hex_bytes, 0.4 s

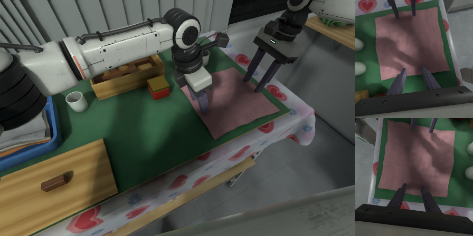R 264 419 463, -18 98 -9, -42 0 91, 51. L 71 418 373, 25 96 12, 42 0 -91, 50. Base. Head -12 53. Camera 459, 0 80 60, 100 0 0

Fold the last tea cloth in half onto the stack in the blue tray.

7F58008538008008009AE7EB7F884F8008008009B2800800800800800
